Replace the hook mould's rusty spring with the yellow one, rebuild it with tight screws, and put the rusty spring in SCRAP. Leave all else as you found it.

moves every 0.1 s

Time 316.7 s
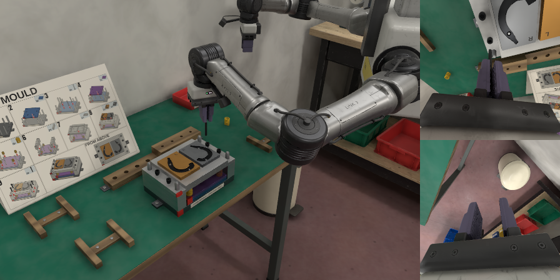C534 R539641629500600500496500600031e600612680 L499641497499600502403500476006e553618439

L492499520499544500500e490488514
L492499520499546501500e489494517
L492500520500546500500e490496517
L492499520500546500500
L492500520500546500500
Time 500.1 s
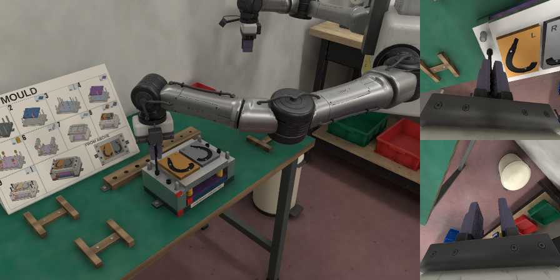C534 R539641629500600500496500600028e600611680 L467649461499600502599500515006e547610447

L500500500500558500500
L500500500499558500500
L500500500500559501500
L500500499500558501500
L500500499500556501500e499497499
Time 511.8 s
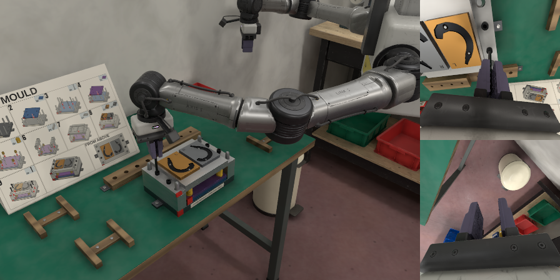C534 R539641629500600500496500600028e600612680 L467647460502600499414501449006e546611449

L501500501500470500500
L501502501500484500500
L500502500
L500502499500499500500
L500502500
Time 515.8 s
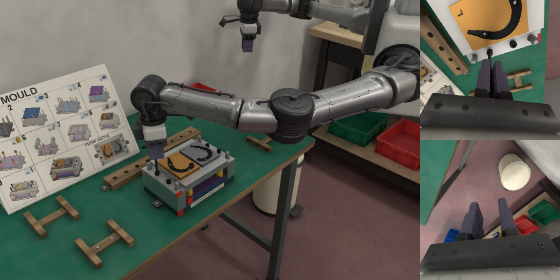C534 R539641629500600500496500600028e600611680 L467649461501600501524501403006e547610447

hold
L500499500
L500496500500499500500
L500493500500496500500
L500494500500485500500e500494499
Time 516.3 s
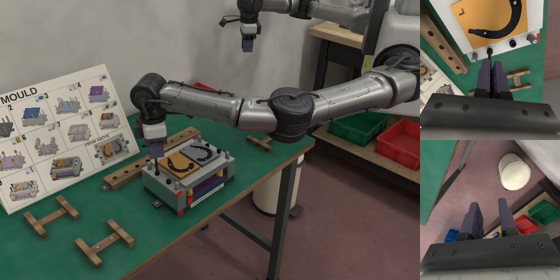C534 R539641629500600500496500600028e600611680 L467648461502600501526500403006e547609448

L500498501500472500500
L499499501501458500500
L499500501500447500500
L499500501500443500500
L499500501500443500500e499498499
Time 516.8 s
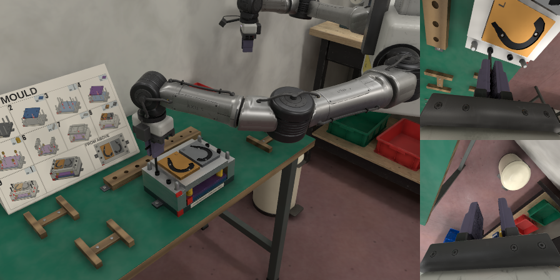C534 R539641629500600500496500600028e600611680 L467647461500600502588501453006e547609447

L499500500500442500500
L499500499500442500500
L498500499500442500500
L498500500500442500500
L499500500500442500500
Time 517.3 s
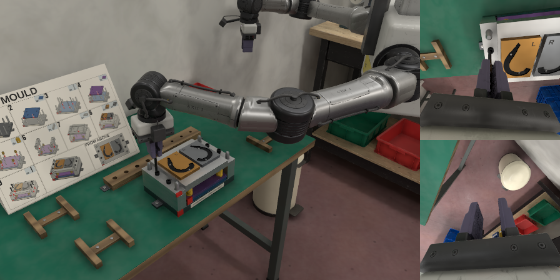C534 R539641629500600500496500600028e600611680 L466647461498600501582501557006e547609447

L500500499500442500500e500498499
L500500499500442500500
L500499498500442500500
L500500499501442500500
L500500499501442500500
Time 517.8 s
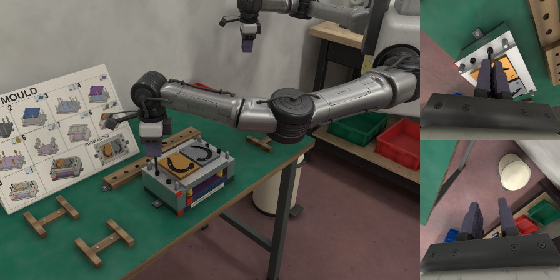C534 R539641629500600500496500600028e600611680 L466647461498600499486500599006e547610447

L500500499500443500500e500499501
L501500499500443500500
L501500499500442500500
L501501499500442500500
L501500500500442500500e499499501
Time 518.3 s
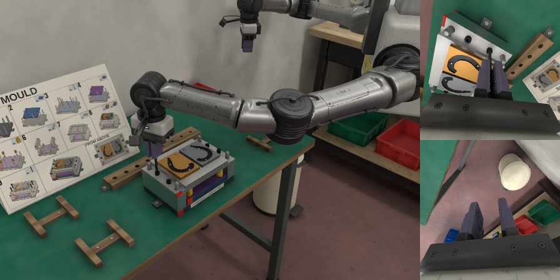C534 R539641629500600500496500600028e600611680 L466647460500600498405500532006e547611448

L502500499500442500500
L502499499500442500500
L501500500500444500500
L501501501500456500500
L500500501500470500500
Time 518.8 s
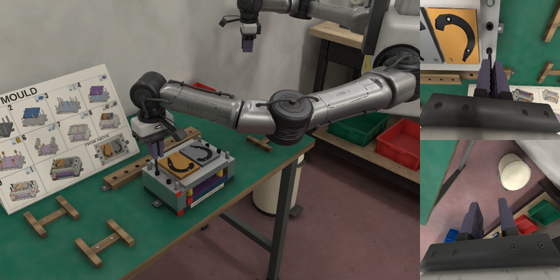C534 R539641629500600500496500600028e600611680 L467647460501600499422500437006e547612448

L500500500500484500500
L500501500
L500502500
L500503500500500500500
L500504500
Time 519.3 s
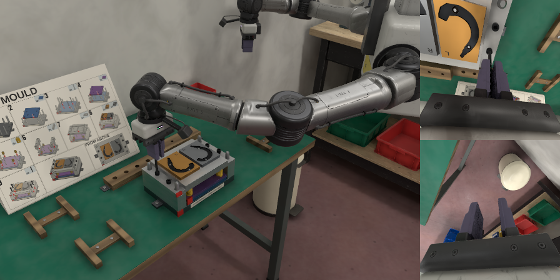C534 R539641629500600500496500600028e600611680 L467648460502600499432500426006e547612448

L500504500
hold
hold
L501501501
L501498501
hold
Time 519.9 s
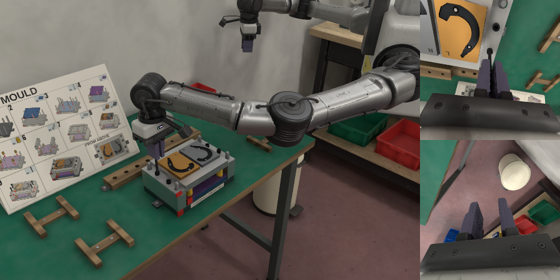C534 R539641629500600500496500600028e600612680 L467648461502600499432500426006e547612448

hold
L500501500
L500503500
L500504500
L500504500
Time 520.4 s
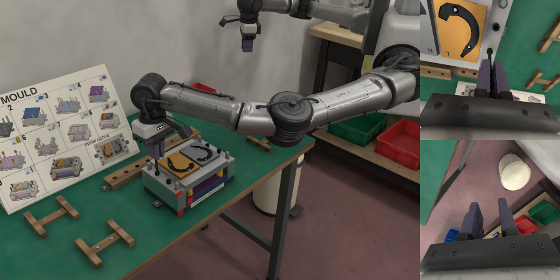C534 R539641629500600500496500600028e600611680 L467648460501600499432500426006e547613448

hold
hold
hold
L500500500500513499500e501496500
L500500499500527499500
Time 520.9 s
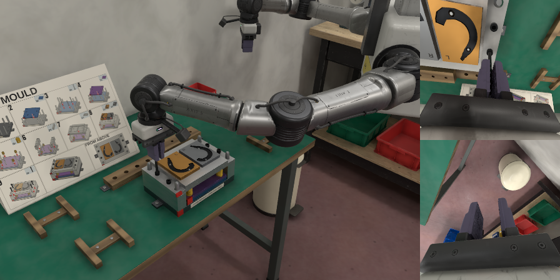C534 R539641629500600500496500600028e600612680 L467649460502600499423500437006e547612448

L500500499500540500500
L499500499500550500500
L499500499500554499500
L499500499500555500500e499496499
L499500500500555500500
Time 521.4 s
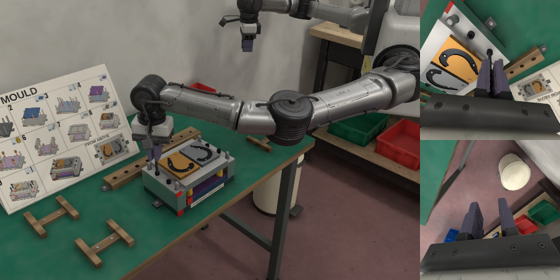C534 R539641629500600500496500600028e600612680 L467649460500600499404500527006e547611448

L499500500500555500500
L499500500500555500500
L499500500500555500500
L499500500499555500500e501497499
L499500501499555500500
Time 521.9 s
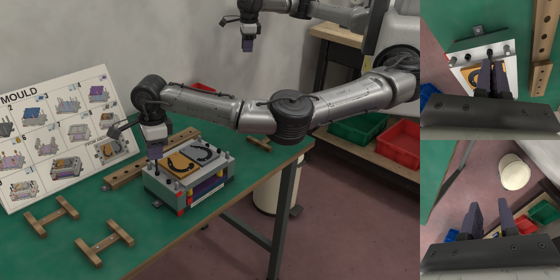C534 R539641629500600500496500600028e600612680 L466649461499600499475500597006e547611448

L500500501500555500500
L500500501500555501500
L500500501500555501500
L500500501500555500500e500496500
L500500501500555500500
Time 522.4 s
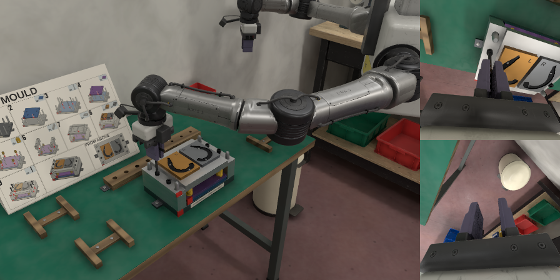C534 R539641629500600500496500600028e600611680 L466649461499600501571500571006e547610447

L500500501500555500500
L501500501500555501500
L501500501500555501500
L501500500500555500500e500497500
L501500500500555500500
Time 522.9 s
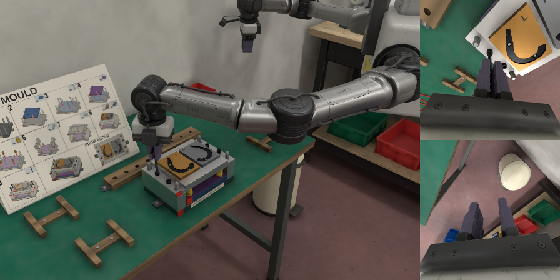C534 R539641629500600500496500600028e600611680 L467649461500600502597500474006e547610447

L501500500500555500500
L501500500500555500500
L501500499501555500500
L501500499501553500500e500496499
L500500499500543500500
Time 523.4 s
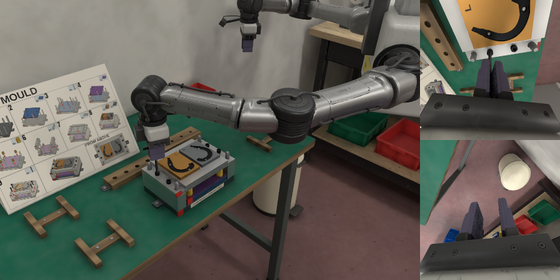C534 R539641629500600500496500600028e600612680 L467649461501600502532502405007e547609447

L500500500499531499500
L500500500499517499500
L500500501499507499500
hold
hold
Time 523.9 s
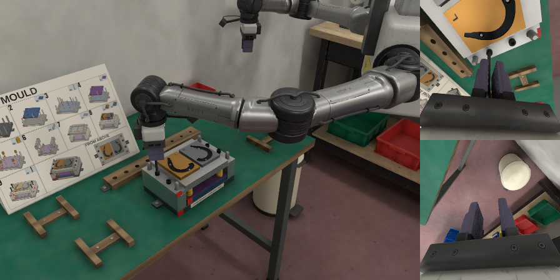C534 R539641629500600500496500600028e600612680 L467649461502600502512502401010e547609447

L499500502499484499500
L499499502499469499500
L499496501499477500500
L499491500499490500500
L499486500499486500500
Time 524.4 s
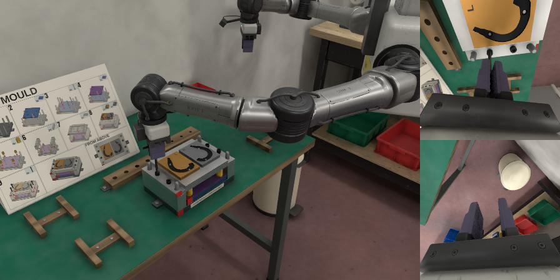C534 R539641629500600500496500600028e600612680 L468647461502600501545500411006e547609447

L498484500500473500500
L499489501500459500500
L501492501500449500500e501496497
L504496503500445500500e502498494
L506498504500445500500e505500490
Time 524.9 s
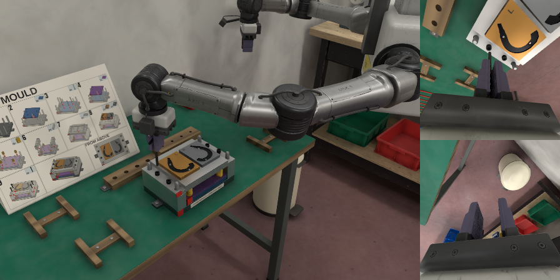C534 R539641629500600500496500600028e600611680 L468642462500600502597501476006e547607447

L510500507500446499500e508502488
L514499508500446500500
L517500510500447500500
L519499511501447500500
L521499512501447499500
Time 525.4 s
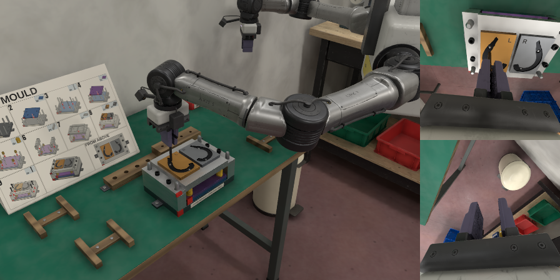C534 R539641629500600500496500600028e600611680 L477642468498600501571501570006e552609439

L523499513500447499500e509502487
L525499514500447500500e510499486
L526499514501447500500
L526500514501447499500
L526501514500446499500
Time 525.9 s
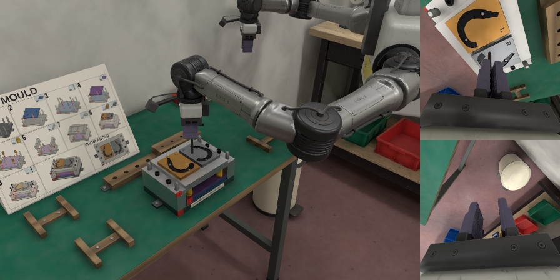C534 R539641629500600500496500600028e600611680 L491642475498600499479501598006e558610432

L526501514500446499500
L525500513501447500500e507501492
L524500513501447500500e506498493
L522501512500445500500
L520501511500444499500
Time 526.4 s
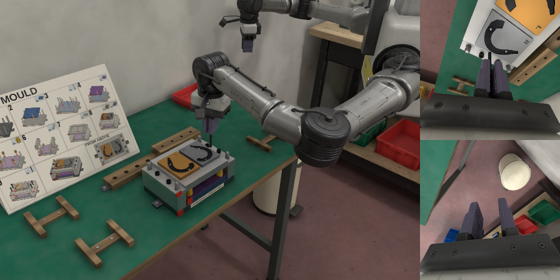C534 R539641629500600500496500600028e600612680 L504642482500600498405500533006e561611428

L518501509500444499500
L513500507500451500500
L509500505500462500500
L505500503500476500500
L502500501500490500500
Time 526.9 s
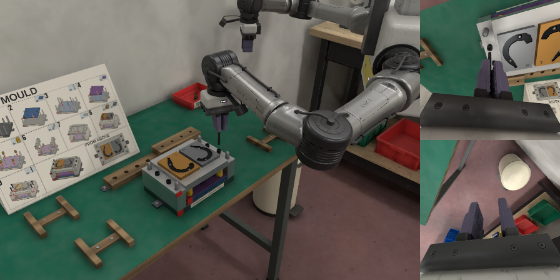C534 R539641629500600500496500600028e600611680 L509642485501600498407500464006e562612427

hold
hold
L500503500500500500500
L500506500
L500508499
L500508499
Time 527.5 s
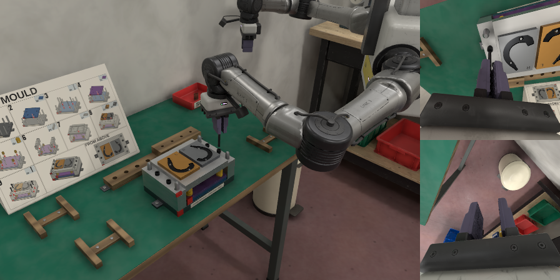C534 R539641629500600500496500600028e600611680 L509645485501600498407501464006e563613426

L500506500
L500504500
L500504500
L500504500
L500503500
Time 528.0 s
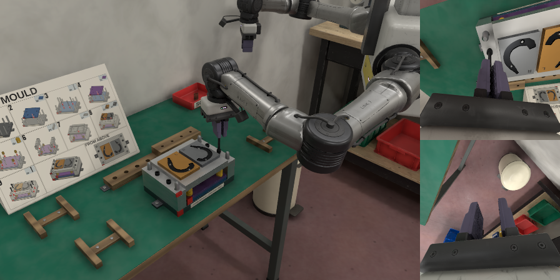C534 R539641629500600500496500600028e600611680 L509647485501600498407500464006e563614426

L500503501
Le499497501
hold
L500501500
hold
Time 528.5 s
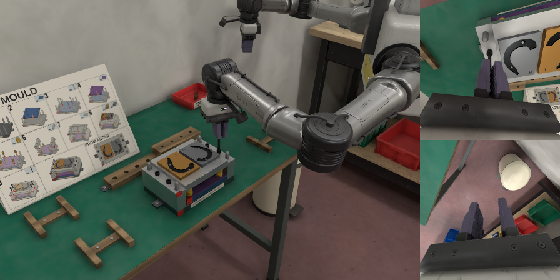C534 R539641629500600500496500600028e600611680 L509648485501600498407500464006e563613426

L500501500500502500500
L500501500500513500500
L499501500500527500500
L499501500500541500500
L499501501500551500500
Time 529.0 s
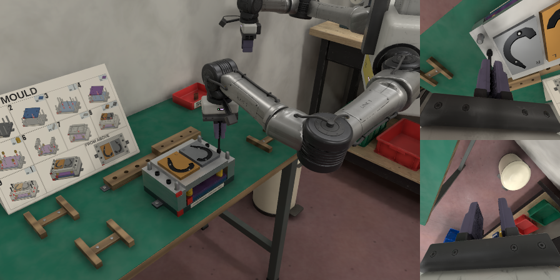C534 R539641629500600500496500600028e600611680 L509648485500600498400500501006e563614426

L499501501500555500500e500499500
L499501501500557500500
L499501501500556500500
L499501501500556500500
L499501501500556500500e501496498
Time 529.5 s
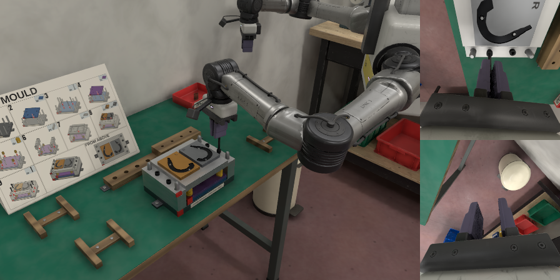C534 R539641629500600500496500600028e600611680 L508648486498600498452500588006e563614426

L500501501500556500500
L500501501500556500500
L500501502499556500500
L501501502499556500500
L501501501500555500500
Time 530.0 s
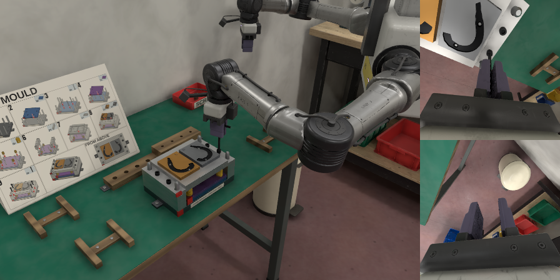C534 R539641629500600500496500600028e600612680 L508648486498600501553501585006e563613426

L501501501500556500500e501497499
L501501501500556500500
L501501500500556500500
L501501500500556500500
L502501500500556501500
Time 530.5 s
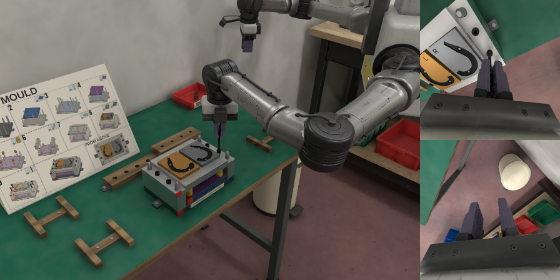C534 R539641629500600500496500600028e600611680 L509648487500600503600500495006e563613426

L502501499500556501500
L501501499500556501500e500498500
L501501499499556500500
L500501499499556500500
L500501499500556500500
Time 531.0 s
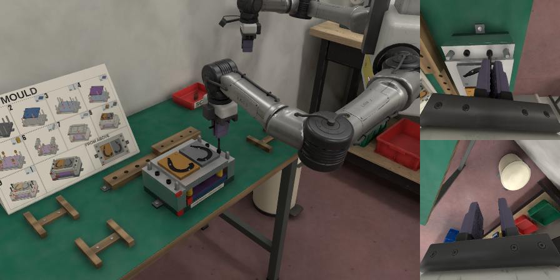C534 R539641629500600500496500600028e600611680 L510648486503600501544500410006e563613426

L500501498501556501500e500499500
L500501498501554501500
L500501499500543501500
L500501500500529501500
L499501500500515500500
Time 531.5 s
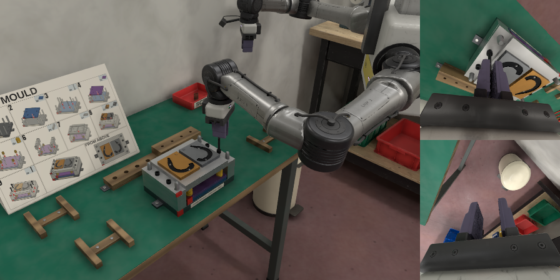C534 R539641629500600500496500600028e600611680 L510648486502600500461500408006e563613426

hold
hold
L500497501500499500500
L500494501500496499500
L500493501500485499500
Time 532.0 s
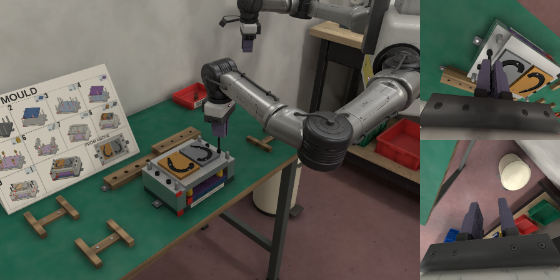C534 R539641629500600500496500600028e600611680 L510647486503600499459501409006e563612426

L500496501500471500500e500495499
L500499501500457500500
L500500501500447500500
L499500502500443500500
L499500502500443500500
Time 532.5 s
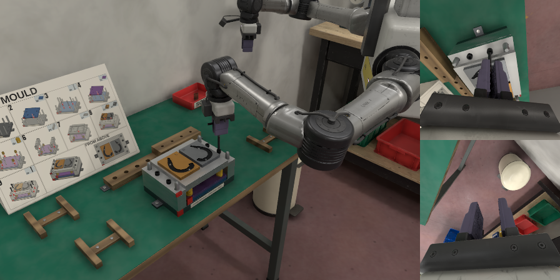C534 R539641629500600500496500600028e600612680 L509646486503600502539501408006e563612426

L499500501500442500500e502497498
L499500500500442500500
L498500501500442500500
L498501501500442499500
L499500500500442500500
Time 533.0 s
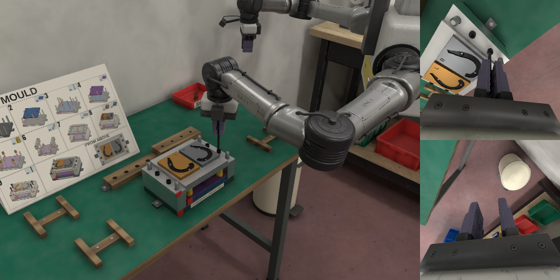C534 R539641629500600500496500600028e600612680 L509647487500600504600500493006e563612426

L499500499500442500500
L498500499500442500500e501499499
L498500499500442500500
L499500499500442500500
L500500498500442500500
